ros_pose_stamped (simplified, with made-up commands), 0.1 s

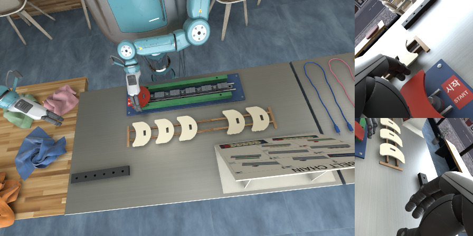R 446 -397 153, 0 0 -100, 59 81 0, 27, tips 15 26 124, 23 68 125, 6 68 125. L 338 -88 46, -1 -1 -100, -100 1 1, 96, tips 15 20 118, 21 -115 119, 4 -115 120. Base. Camera 751 121 736, -38 -5 -93, 11 99 -10
right_pose: {position: {x: 0.4458, y: -0.3966, z: 0.1530}, orientation: {x: -0.309, y: -0.951, z: 0.001, w: 0.002}}
right_gripper: {position: 0.0273}
right_thumb: {thumb_x: 0.0150, thumb_y: 0.0256, thumb_z: 0.1244}
right_index: {index_x: 0.0234, index_y: 0.0683, index_z: 0.1250}
right_middle: {middle_x: 0.0064, middle_y: 0.0676, middle_z: 0.1250}
left_pose: {position: {x: 0.3379, y: -0.0882, z: 0.0460}, orientation: {x: 0.705, y: -0.709, z: 0.001, w: 0.008}}
left_gripper: {position: 0.0960}
left_thumb: {thumb_x: 0.0149, thumb_y: 0.0204, thumb_z: 0.1180}
left_index: {index_x: 0.0209, index_y: -0.1146, index_z: 0.1189}
left_middle: {middle_x: 0.0045, middle_y: -0.1147, middle_z: 0.1203}
base: {forward: 0.0000, left: 0.0000, turn_left: 0.000}

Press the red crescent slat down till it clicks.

right_pose: {position: {x: 0.4459, y: -0.3966, z: 0.1530}, orientation: {x: -0.309, y: -0.951, z: 0.001, w: 0.002}}
right_gripper: {position: 0.0279}
right_thumb: {thumb_x: 0.0152, thumb_y: 0.0250, thumb_z: 0.1244}
right_index: {index_x: 0.0234, index_y: 0.0684, index_z: 0.1250}
right_middle: {middle_x: 0.0064, middle_y: 0.0675, middle_z: 0.1250}
left_pose: {position: {x: 0.3627, y: -0.0820, z: 0.0580}, orientation: {x: 0.705, y: -0.709, z: -0.003, w: 0.005}}
left_thumb: {thumb_x: 0.0148, thumb_y: 0.0208, thumb_z: 0.1178}
left_index: {index_x: 0.0209, index_y: -0.1142, index_z: 0.1193}
left_middle: {middle_x: 0.0045, middle_y: -0.1146, middle_z: 0.1206}
base: {forward: -0.0001, left: 0.0002, turn_left: 0.000}
